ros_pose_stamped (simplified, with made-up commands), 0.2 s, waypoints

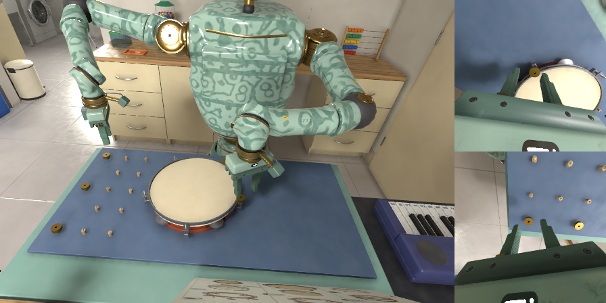R 317 -438 108, 0 0 -100, 95 32 0, 40. L 506 26 108, 0 1 -100, 48 -88 -1, 42. Base. Camera 974 -23 603, -78 -1 -62, -6 100 5
right_pose: {position: {x: 0.3169, y: -0.4384, z: 0.1082}, orientation: {x: -0.581, y: -0.814, z: 0.000, w: 0.001}}
right_gripper: {position: 0.0397}
left_pose: {position: {x: 0.5062, y: 0.0256, z: 0.1076}, orientation: {x: -0.969, y: -0.247, z: 0.000, w: 0.006}}
left_gripper: {position: 0.0416}
base: {forward: 0.0000, left: 0.0000, turn_left: 0.000}

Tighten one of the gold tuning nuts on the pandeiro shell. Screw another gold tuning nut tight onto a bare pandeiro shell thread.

right_pose: {position: {x: 0.3136, y: -0.4623, z: 0.1087}, orientation: {x: -0.555, y: -0.832, z: 0.000, w: 0.001}}
right_gripper: {position: 0.0427}
left_pose: {position: {x: 0.5084, y: 0.0138, z: 0.1080}, orientation: {x: -0.964, y: -0.264, z: -0.004, w: 0.001}}
base: {forward: 0.0000, left: -0.0001, turn_left: 0.000}
